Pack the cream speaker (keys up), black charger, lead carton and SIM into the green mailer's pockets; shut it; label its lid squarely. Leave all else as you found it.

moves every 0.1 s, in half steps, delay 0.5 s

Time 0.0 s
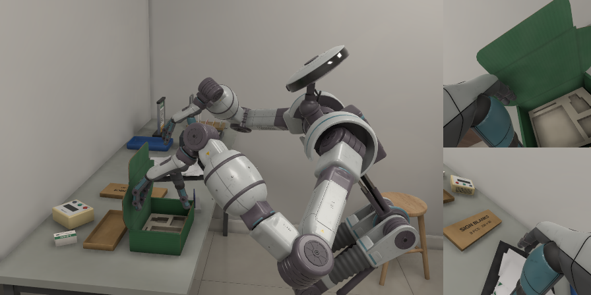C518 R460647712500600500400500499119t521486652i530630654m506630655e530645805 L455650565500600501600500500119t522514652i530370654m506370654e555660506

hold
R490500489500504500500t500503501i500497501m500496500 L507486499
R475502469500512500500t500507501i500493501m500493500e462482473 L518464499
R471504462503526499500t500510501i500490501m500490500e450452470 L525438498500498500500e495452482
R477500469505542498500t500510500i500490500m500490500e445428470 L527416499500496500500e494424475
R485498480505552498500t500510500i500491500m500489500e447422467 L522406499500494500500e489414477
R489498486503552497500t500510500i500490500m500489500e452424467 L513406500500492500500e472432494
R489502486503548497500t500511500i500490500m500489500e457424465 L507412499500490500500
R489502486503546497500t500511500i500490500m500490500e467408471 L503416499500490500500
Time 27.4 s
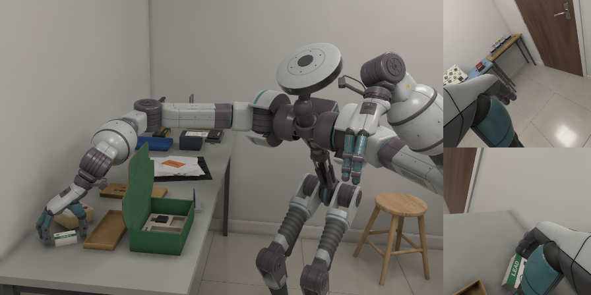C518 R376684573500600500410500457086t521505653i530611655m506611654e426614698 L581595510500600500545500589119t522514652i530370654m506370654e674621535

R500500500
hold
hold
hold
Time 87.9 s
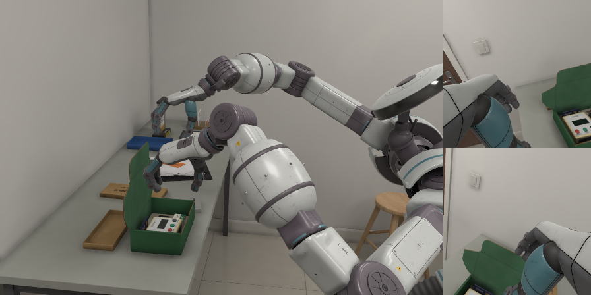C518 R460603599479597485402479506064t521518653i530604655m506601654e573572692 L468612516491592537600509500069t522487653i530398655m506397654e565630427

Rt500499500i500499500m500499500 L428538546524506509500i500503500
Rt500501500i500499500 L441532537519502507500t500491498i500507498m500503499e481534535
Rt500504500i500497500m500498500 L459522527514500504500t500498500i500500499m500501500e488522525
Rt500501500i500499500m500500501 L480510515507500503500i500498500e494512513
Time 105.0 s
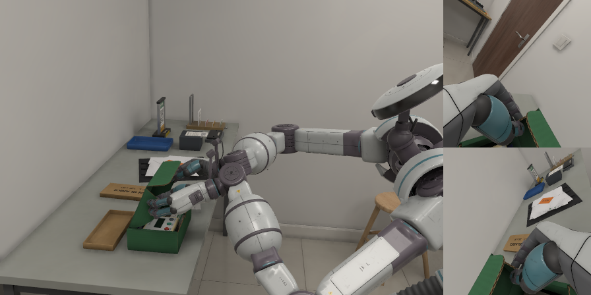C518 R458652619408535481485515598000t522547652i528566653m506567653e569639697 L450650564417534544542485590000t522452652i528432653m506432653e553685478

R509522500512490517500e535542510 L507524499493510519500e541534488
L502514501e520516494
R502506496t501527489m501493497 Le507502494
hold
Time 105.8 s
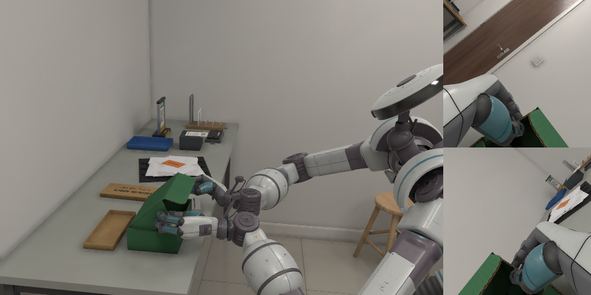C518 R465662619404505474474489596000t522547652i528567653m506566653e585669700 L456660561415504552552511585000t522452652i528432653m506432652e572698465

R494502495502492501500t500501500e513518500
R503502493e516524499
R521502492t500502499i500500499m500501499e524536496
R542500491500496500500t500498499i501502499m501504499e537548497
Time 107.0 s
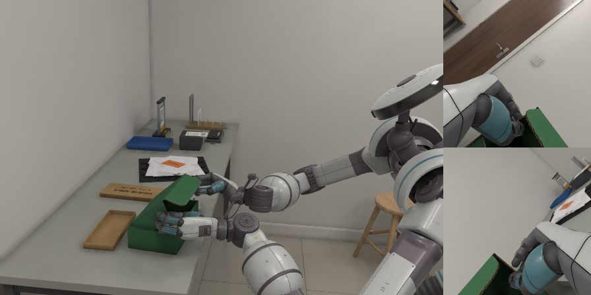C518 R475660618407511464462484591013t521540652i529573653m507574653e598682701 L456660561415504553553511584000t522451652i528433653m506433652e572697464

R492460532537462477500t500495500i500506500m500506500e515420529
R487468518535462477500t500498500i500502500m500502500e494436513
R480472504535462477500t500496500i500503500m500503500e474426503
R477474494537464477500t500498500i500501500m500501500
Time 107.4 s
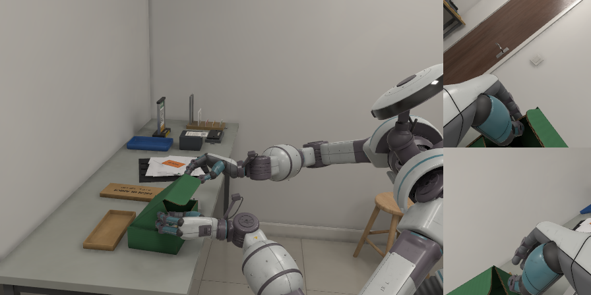C518 R476652628426539446434469568024t521535653i529580654m506580654e608660721 L456660561415504553553511584000t522451652i528433653m506433652e572697464

R473474487539462478500t500495500i500505500m500505500
R471478482540460476500t500499500i500502500m500501500
R469478481540458475500t500496500i500504500m500504500 Lt500475489i502517493m500503499
R471478478541458473500t500498500i500501500m500501500
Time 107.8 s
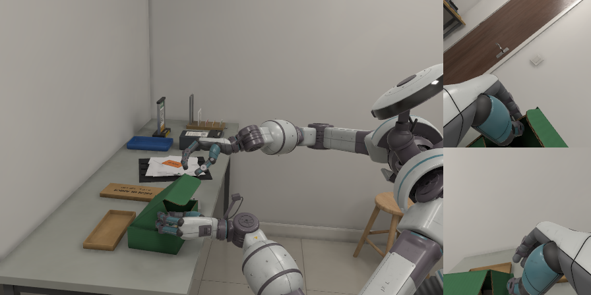C518 R475646633451566443413468538032t521532653i529584655m506584654e611641729 L456660561415504553553511584000t521451652i528433653m506433652e572697464

R472480476540458475500t501495500i500504500m500505500 L499504502
R473482472540460476500t501498500i500501500m500501500 Lt498475489i498514494
R475488455536464479500t500496500i500504500m500504500
R477496432530472483500t500499500i500502500m500501500e418454416
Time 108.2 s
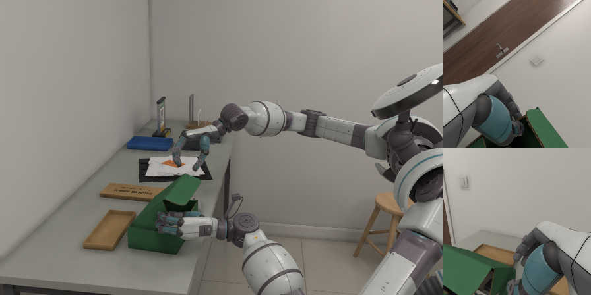C518 R470642631479587454402478503039t521528653i530588655m506588654e599626725 L456660561415504553553511584000t521451652i528433653m506433652e572697464

R480508409518484489500t500496500i500505500m500505500e431468421
R486514397509494495500t500498500i500501500m500501500e443488432 Li499516494m501503499
R488518393t500495500i500504500m500504500e452498438
R490520398t500498500i500501500m500501500e458502443
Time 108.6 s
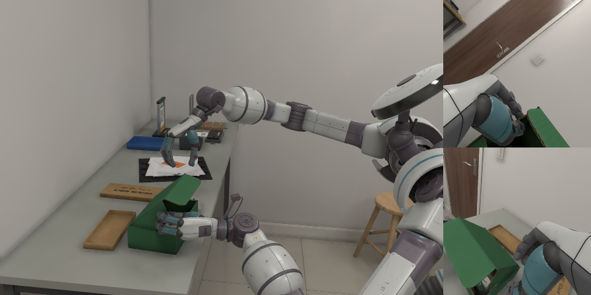C518 R465639626508598479405501470046t521524653i530591655m506591655e580615711 L456660562415504553553511584000t523452652i531432653m505434652e572697464

R494520413498500504500t500496500i500504500m500504500e471504458
R501524436497500507500t500499500i500501500m500501500e487510481
R504522462497500507500t500496500i500504500m500504500
R504518478495500506500t500495500i500505500m500505500
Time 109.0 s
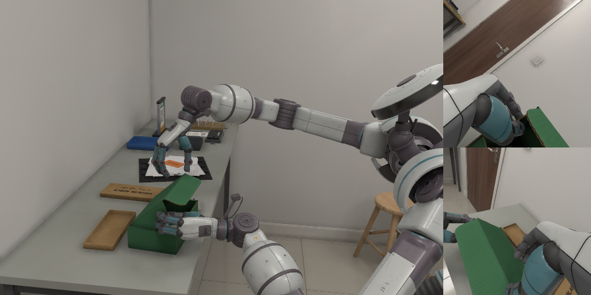C518 R462640607517598492409512460053t521521653i530595655m506595655e564609695 L456660562415504553553511584000t523451652i530432653m506433653e572697464

R501512489i500504500
R499504497t501497500
hold
Lt497475489i500516493
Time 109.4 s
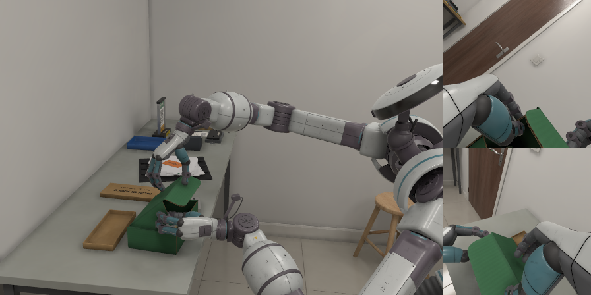C518 R461645590514599492409509460060t521517653i530598655m506598655e558609685 L456660561415504553553511584000t522452652i529433653m506434653e572697464

hold
Rt500501500
R499504502
R497506501
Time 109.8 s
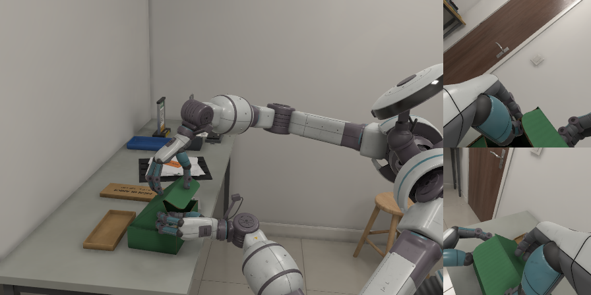C518 R461646588512599490409507460070t521512653i530602655m506603655e558611685 L456660561415504553553511584000t522452652i529433654m506433653e572697464

hold
Rt500502500
hold
hold
Rt500503501 L499502502t498487495i499508497m500502499
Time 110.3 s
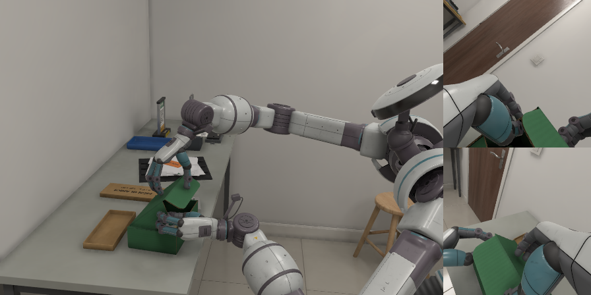C518 R461646588512599490409507460070t522512653i530602655m506603655e558611686 L456660561415504553553511584000t522452652i530433653m506434653e572697464

R500502500501502503500 L498506504t500501500i500501500m500501500
R502502501500502504500 L497508505498502499500i500499500m500499500
R501502503498500504500 L500508504t500499500i501500500
R498502504497500503500 L514504502t499499500
R499504502498502504500t499502499 L532502497i500501500
R502504501498502504500 L548500491497504501500t499503500i499498499m500497500e522502471
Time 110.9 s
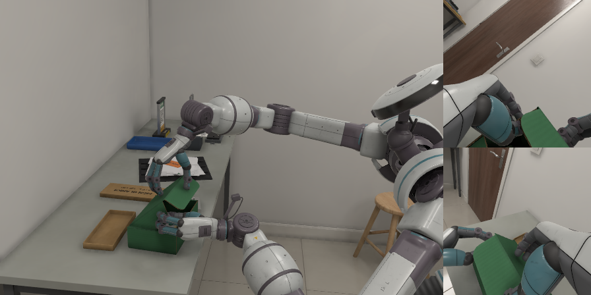C518 R461647588512599490409507460070t522512653i530602655m506603655e558612685 L456660562415504553553511584000t522452652i530432653m506433653e572697464

R502502501498500504500t499501499 L553496485493508501500t500502500i499500499e527494455
R502502501497500505500t499502500 L529490467479518503500t500505500i499497499m500494500e541482431
R502502501 L495486449464532507500t500502500i500498500m500497501e548462406
R502504501498502504500 L477484436454540509500t500505500i500494501m500494501e536420380
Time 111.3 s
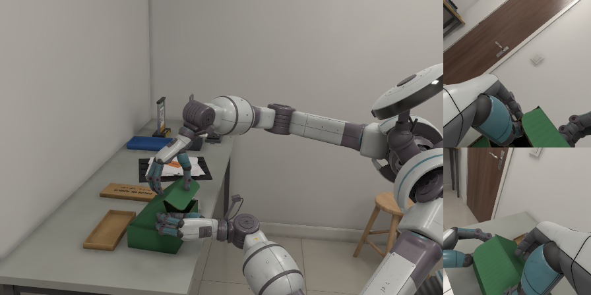C518 R461647588509599489408504461069t522513654i530602655m506603655e559612687 L457661562416505554554511583003t523453653i531429654m506432653e573698464

R500506500497502505500 L472484436452542509500i500496501m500497501e520380372
R500506500497500505500 L468484445452542509500t499506501i500494501m500494501e506362388
R501504503497500505500t500501500 L467488458453542507500t499502500i500498500m500498500e498368415
R501506503m500499500 L463494474458538505500t500505500i500496500m500495500e486398449
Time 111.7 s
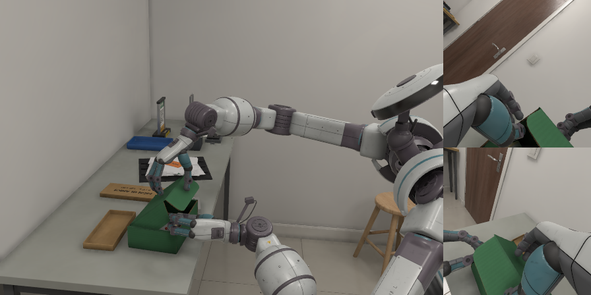C518 R462647589506599488408501461069t522513653i530602655m506603655e560613688 L466661559420508559559518578008t522456653i530428654m506428653e579697455

R499506502498500504500t500501500 L461496489464532506500t500507500i500493500m500493500e476422476
R500506500 L462500500469528505500t500502500i500498500m500499500e466424488
R500504500498500504500 L469498501473522505500t500503500i500497500m500498500e466426493
L475498502479518503500t500505500i500495500m500496500e471434495
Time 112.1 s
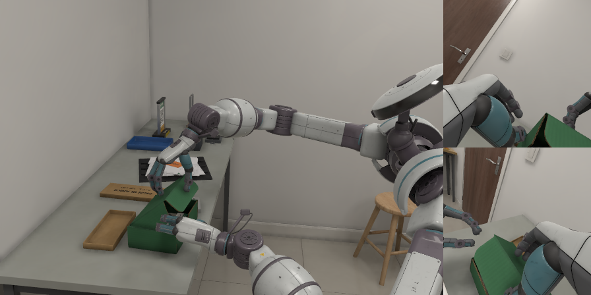C518 R462648588503599486407498462068t521514653i530602655m506603655e561614690 L461658547438527574576545547019t522461653i530422655m506423654e584676431

L479498501481516502500t500509500i500491500m500491500e472434498
R500502500499500502500 L479498503483516503500t500510500i500490500m500490500
L479500503484514501500t500502500i500498500m500497500
R500504500498500504500i500499500 L480500504484514501500t500501500i500501500m500499500
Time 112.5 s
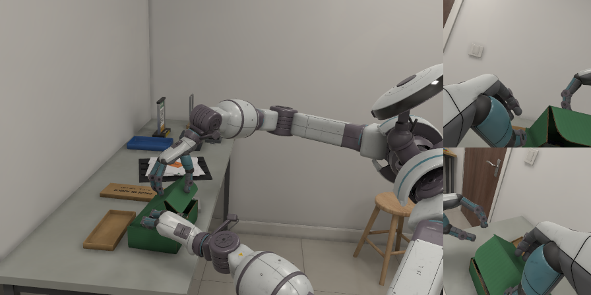C518 R462648589501599486407495462067t522514653i530602655m506602655e562615691 L454658545456545577581557513031t521467653i530416655m506416654e579657424

Rt500502500 L482500505484514501500t500503500i500499500m500498500
L482502505484514501500t500506500i500495500m500495500
R500504500 L482502505484512501500m500495500
R500504500499500502500 L481502502483512503500
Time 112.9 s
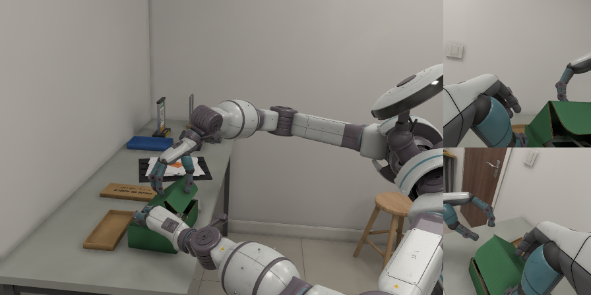C518 R462649589500599485407494463068t521514653i530602655m506602655e562615692 L450658546464555575580560494046t521475653i530408655m506409654e572644424

L482500505483512503500
R500504500498500504500t499502500 L477500507479516501500t500502500i500497500m500498500
L469502510472524503500t500503500m500498500
R499506502498500504500m500499500 L464500512467528505500t501500500i499500500m500501500e450396574
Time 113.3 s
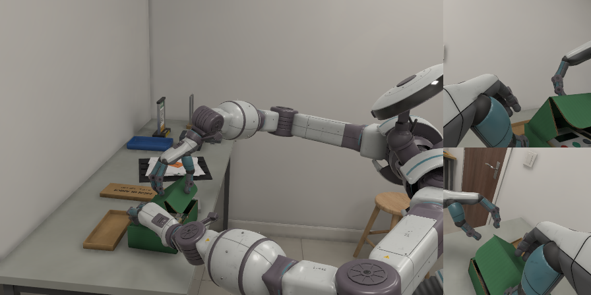C518 R462649589498599484408492463067t522514653i530601655m506602655e562616693 L446658547471563572577560479052t521478653i530406655m506406654e566627426

R499506502498500504500t500502500 L458502516460532506500t500503500i500498500m500498500e444406593
R501506503498500504500 L450502517455538508500t500501500i500499500m500499500e439424608
R500504500497500505500 L448500522452540509500t500504500i500496500m500496500e440454611
R500506500 L451504526452538509500t500501500i500499500m500499500e441486607
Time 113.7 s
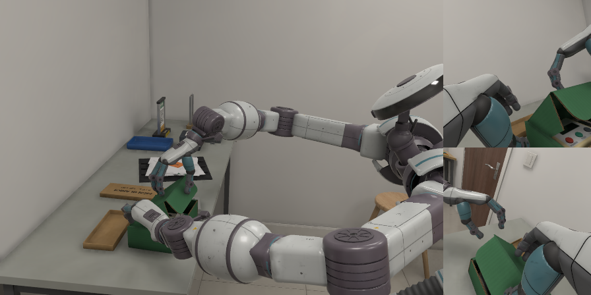C518 R462649588497599484408491463067t521514653i530601655m506602655e563616693 L443659548476571566573558464059t521481653i530403655m506402654e559611432

R500506500498498504500 L461518541462530506500t500503500i500497500m500497500e446502603
L473528563474520503500t500500501i500499500m500499500e455504596
R500502500498500504500t499502500 L489538572486510502500t500503500i500497500m500496500e468508573
L501542564t500501500i500499500m500499500e478518543
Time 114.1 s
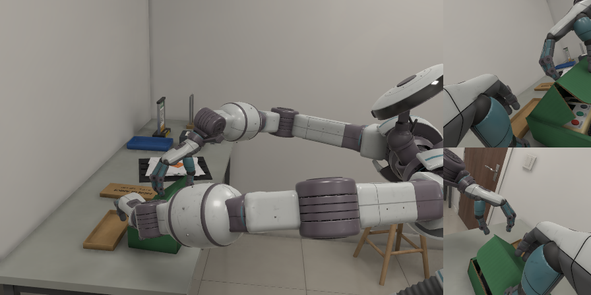C518 R463650588495598483408489463066t522515653i530601655m506601655e564617694 L434659551486586549557547433063t521484653i530400655m506400654e547592451

L507544543t500504500i500497500m500497500e488516521
R499504497499500502500t498501500m500499500 L510548520500500500500t500501500i500499500m500499500e493520506
R500510500498500510500t499502500i500499500 L511548510t500504500i500496500m500496500e496522498
R500512500493500521500t500506500i500496500m500498500e521522525 L508540506t500506500i500494500m500494500
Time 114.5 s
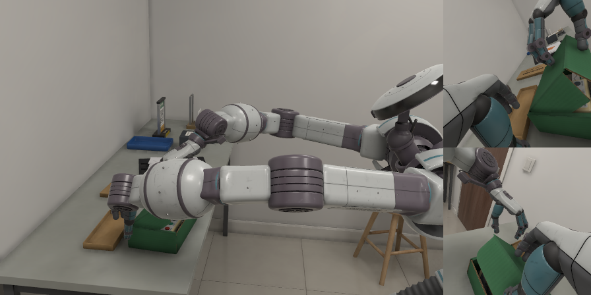C518 R463650588493598482408487462066t522515653i530601655m506601655e564618695 L426662559491596526537527411068t521486653i530398655m506398654e536591473

R504518502488500525500 L507532503t500509500i500491500m500491500
R503516499487500527500 L501510503
R503520499490500526500t500506500i500497500m500497500
R501518498490498526500t500505499m500497499
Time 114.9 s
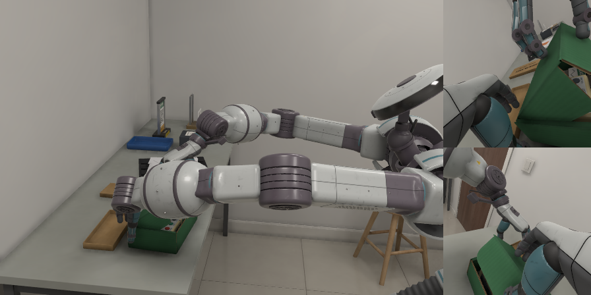C518 R463650588492598482408485463065t521515653i530601655m506601655e565619696 L427672569491597523535525410073t521489653i530395655m506395654e533595480

R501518498489498524500t500505499i500497499m500497499 Li500499500
R501518498491500520500t500505500i500496500m500497500
R501514498494500513500
Rt499504500i500497500
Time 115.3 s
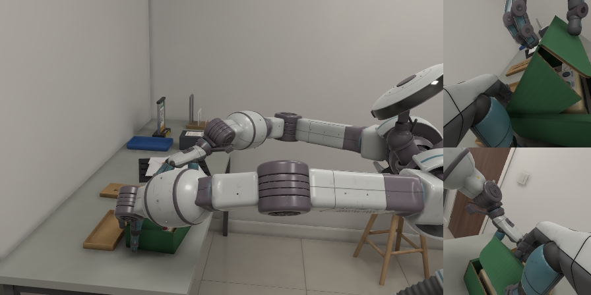C518 R463653588476594476412468465059t522519653i530598655m506599655e570625701 L428678569491597523536525410090t521497653i530387655m506387654e532597479

hold
Li500501500
hold
hold
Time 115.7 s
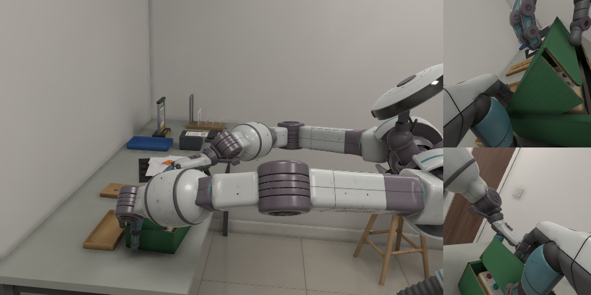C518 R463655588461587469419452467053t522522653i530595654m506595654e574635705 L428678570491597523535525410092t521498653i530385655m506386654e532597479

R502512496498500504500
R507522494497500505500
R510528493t500506500i500496500m500498500e506520501
R508524493500498500500
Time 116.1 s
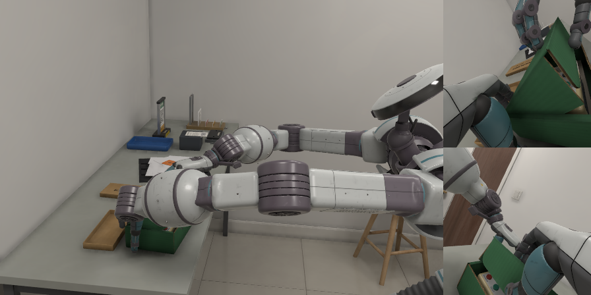C518 R463656588459586468420450467051t522522653i530594654m506594654e575637705 L428678569491597523535525410092t521498653i530386655m506386654e532597479

R505520494504498491500t500506499
R503518493508500484500
R503514495509500480500
R504512495510500478500t499503500i500499500
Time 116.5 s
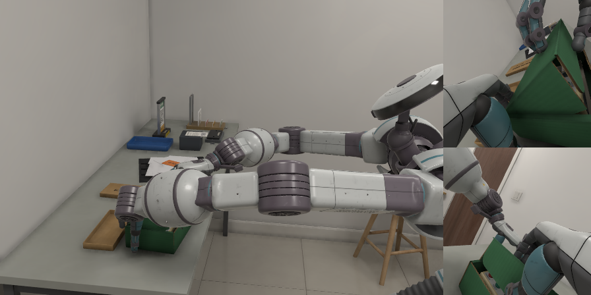C518 R464658587457584468421448468051t522522653i530594654m506594654e576640705 L428678570491597523535525410092t521498653i530386655m506386654e532597479

R505510498509498480500t499501500i500501500
R505508498508498482500t500498500 Li501500500
R506510501508500484500i500502500m500499500
R507510499505500485500i500501500
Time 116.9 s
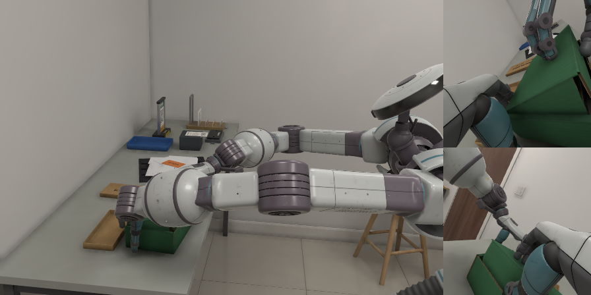C518 R466662586464588470418454466048t523524653i529592654m506592654e575638705 L428678570491597523535525410092t521498653i530386655m506386654e532597479

R509516500504500486500e494486495 Li499500500
R509520500504500491500t500497500i500502500m500500499e495490496
R504516500503500495500t500496500i500504500m500502499
Ri500503500
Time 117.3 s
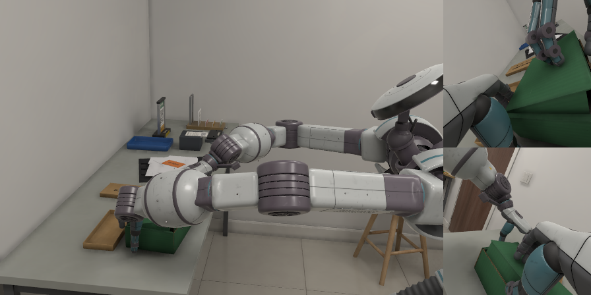C518 R468664586476594475412468464049t522524653i529593654m506595655e572632703 L428678569491597523535525410092t521498653i530386655m506386654e532597479

hold
hold
R500504500m501500501
R500508500
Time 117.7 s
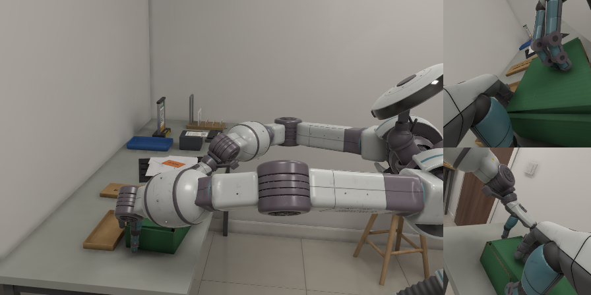C518 R470667586483596478410476463053t522522653i529595654m505597654e570629701 L428678569491597523535525410092t521498653i529386655m506386654e532597479

R500510500m501499501
R500512500
R500512500501500498500
R500514500
R500512500
R502516501m500499500
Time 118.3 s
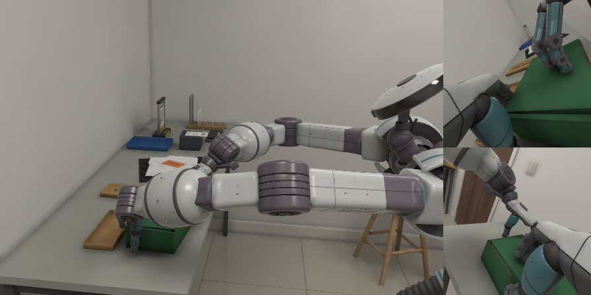C518 R470668586484596479410476463057t522520653i529597654m506598654e570629701 L428678570491597523535525410092t521498653i529386655m506386654e532597479

R500518500m499498500
R498502499500500500500 Li501500500
R498500499500500496500m499496501
R497500501500500496500
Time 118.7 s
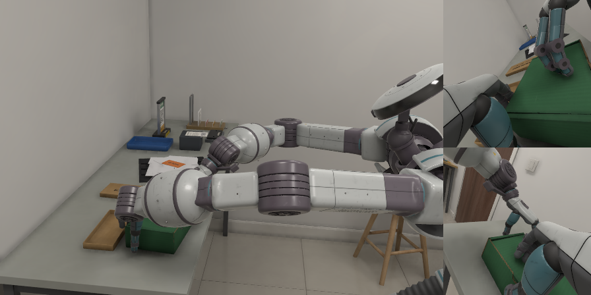C518 R470670586484596479410477463057t522520653i529597654m506598654e570630701 L428678569491597523535525410092t521498653i529386655m506386654e532597479

hold
hold
hold
R498476499499500497500m500497500 L494478499
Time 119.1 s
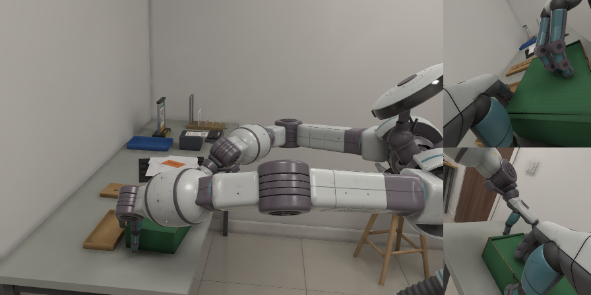C518 R470670586482596479411475463057t522520653i529597654m506599654e571631702 L429678569491597523535525410092t521498653i529386655m506386654e532597479

R498448504t499500500m500498500 L488452497
R499422522500502500500i500499500e506458511 L487428494
R499418546500502504500t499501500m500499500e520458524 L492420490t500499500i500502500m500502500
R494440574498504508500t500502500e540476543 L496408480t500498500m500501500e515462487
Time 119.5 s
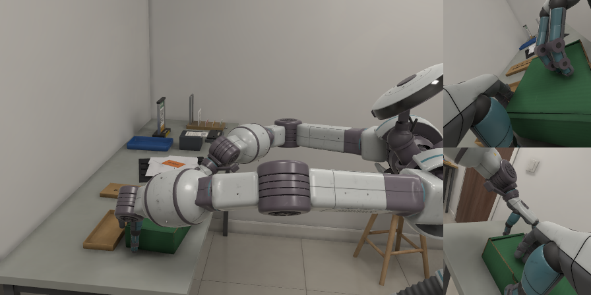C518 R470670586484596479410477463057t522520653i529597654m506597655e570630701 L428678569491597523536525410092t521498653i530386655m506386654e532597479

R492474598498506510500t500508499i500495499m500497499e554496554 L504408467500498500500t501491501i500506501m500503500e519470463
R492496609498506510500t500502500i500497500m500498500e562506557 L517432440500494500500t500498500i500503500e531474433
R492498609499506511500t500503500m500498500e563508554 L527456413500490500500t500497500i500505500m500506500e545484408
R493500605499506511500t501511498i500493499m500495499e563508549 L536474398503490499500t500496499i500506499m500508500e552494398
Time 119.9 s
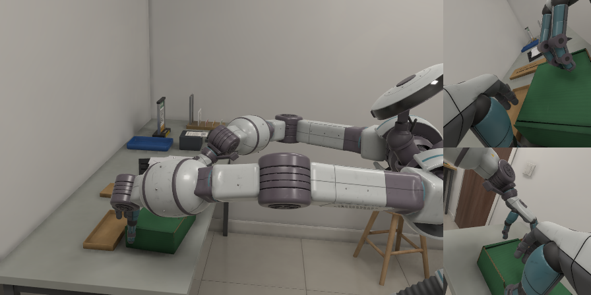C518 R470658589484596479410477463056t522520653i529596654m506595655e571626702 L426667568491597524535525410092t521498653i530386655m506386654e533593480

R493500605499508511500t500501500i500498500m500497500e563506545 L538482394503490499500t500492500i500509500m500510500e555504400
R493500609499508511500t500500501m500499500e562506542 L536486398501490498500t500490500i500510500m500511500e556514403
R493500609499506511500t500504500i500497500m500498500e562506538 L536486400500490500500t500489500i500511500m500511500e559516411
R492500609499506511500t500499500i500500501m500499500e559504534 L536486398500490500500t500490500i500511500m500511500e562518414
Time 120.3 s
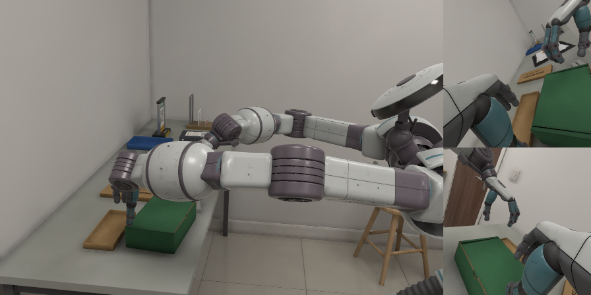C518 R468652611476595478411470467048t522524653i529593654m506593654e581623713 L428650559490597523538525411083t521493654i530391655m506389654e538586472

R492500609499508511500t500501500i500499500e556502531 L536484398503488499500t500491500i500511500m500511500e564520419
R492500609499508511500t499497501e554502527 L535486395503488499500t500491500i500505500m500506500e562518427
R492500607499508511500e551502524 L535486397500490500500t500491500i500505500m500505500e562524434
R492500609500508513500e547500522 L536484400500490500500t500497499i500504499e563524436
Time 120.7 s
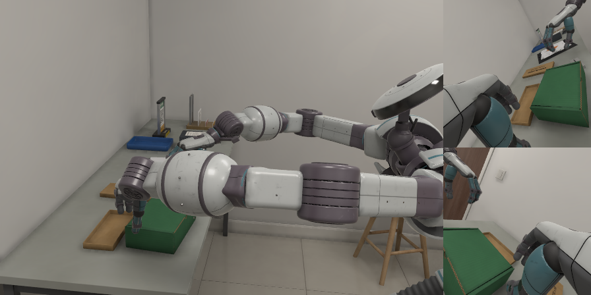C518 R466652634467592479412462472042t522527653i529590654m506590654e595624722 L436646536488597523545526415062t522484654i530402655m506401655e549586451

R492500607501506512500 L536486398500490500500t501489497i500511498m500506498e563528441
R492500609499506511500 L536486398500490500500t500499500i500502500m500502500e563530445
R492500609499508511500 L532488402501490498500t500496500i500501500m500502500
R494502608499508511500 L525490421501492498500t500488497i500506498m500504499
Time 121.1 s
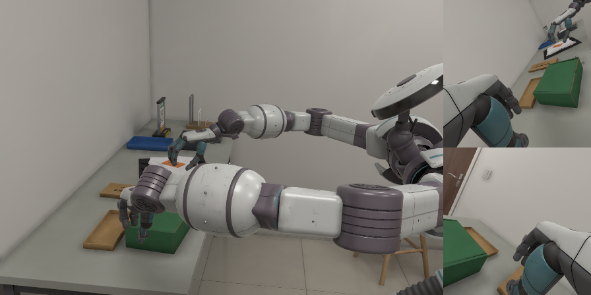C518 R464652657459589481414455477040t522528653i529589654m506588654e607625729 L444643513485596523553527419039t522473654i530413655m506413655e563590433

R492500607501508512500 L518490447500494500500t499502500i500498500m500499500
R491500610501508512500 L510496474t499505501i500496501
R492502609499508511500e517500506 Li500494502m500497501
R492500609499508511500 Le497504501
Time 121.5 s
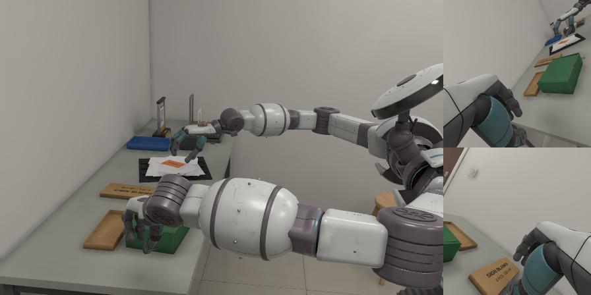C518 R462651681450585483417448481041t521527653i529589654m506588654e617625733 L451640491483596522559528424027t522466652i530420654m506417654e578596419

R492500609501508512500
R492502609501508512500
R492500602501508512500
R495502582500508509500
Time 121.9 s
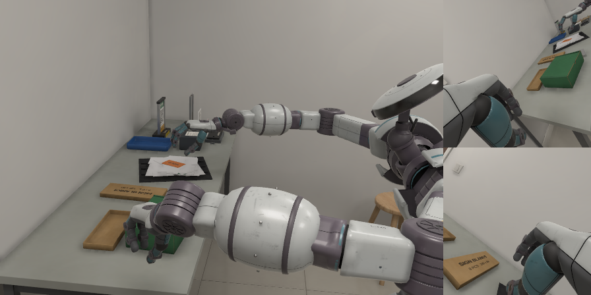C518 R460651704443581486421441485041t521527653i529589654m506588654e623626735 L455638481482596522561528426028t521466652i530418654m506417654e586599414

R495502557501506507500
R497500530
hold
hold
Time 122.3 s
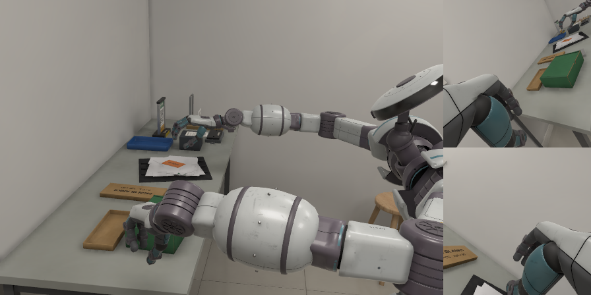C518 R458651727435576489425435489041t521527653i529589654m506588654e625630736 L455638481482596521561528426030t521467653i530417655m506417654e585600414

hold
hold
hold
hold
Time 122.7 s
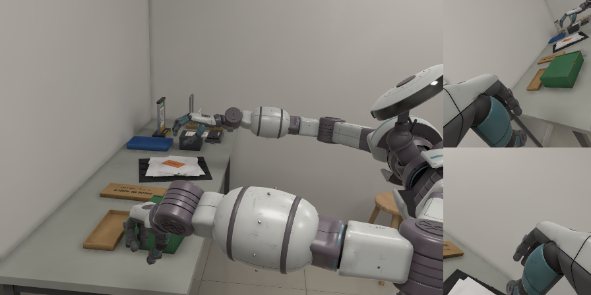C518 R457651738432573491428432491041t521527653i529589654m506588654e624636735 L455638481482596521561528426030t521467653i530417655m506417654e585600414

R499498497e500492500
Re500492500
hold
hold
hold
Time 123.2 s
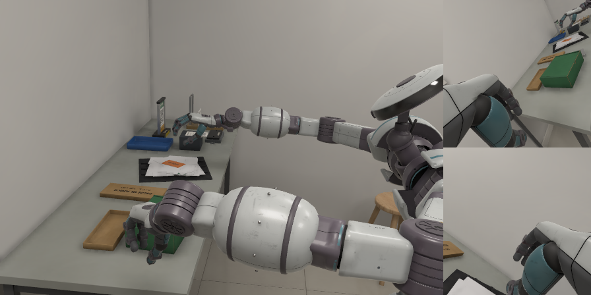C518 R457651738432573491428432491041t521527653i529589654m506588654e624636735 L455638481482596521561528426030t521467653i530417655m506417654e585600414

B501498498
B503493493
B506486486
B509478479
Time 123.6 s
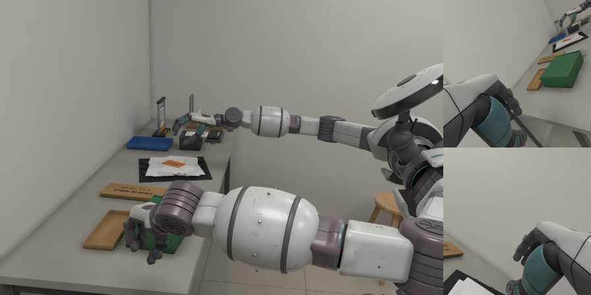C518 R457650737432573491428432491041t521527653i529589654m506588654e624634735 L455638481482596521561528426030t521467653i530417655m506417654e585599414

B512472473
B514468470
B514467468
B513468469
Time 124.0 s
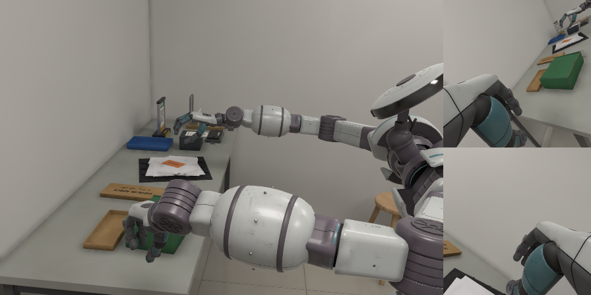C518 R459650741432573493428432492041t521527653i529589654m506588654e625634736 L453638485482596522560528425030t521467653i530417655m506417654e584599416

B512470471
B511474476
R501498498 B508481482
B505489488
